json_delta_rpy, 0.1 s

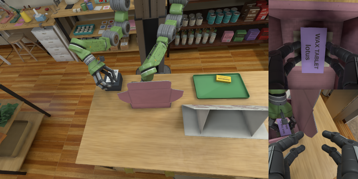R 668 -219 235, 49 58 -64, 87 -34 36, 40, tips 18 -28 146, 18 28 146, -18 28 147, -18 -28 146. L 622 -54 33, 0 -16 -99, -100 -2 0, 51, tips 18 34 146, 18 -34 147, -18 -34 146, -18 34 146. Base. Camera 1100 19 829, -54 -15 -83, -5 99 -14

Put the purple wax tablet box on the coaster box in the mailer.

{"left": {"grip": 0.45, "thumb": {"thumb_x": 0.0, "thumb_y": 1.5, "thumb_z": 0.0}, "index": {"index_x": 0.0, "index_y": -1.7, "index_z": 0.1}, "middle": {"middle_x": 0.0, "middle_y": -1.7, "middle_z": 0.1}, "ring": {"ring_x": 0.0, "ring_y": 1.5, "ring_z": 0.0}}}
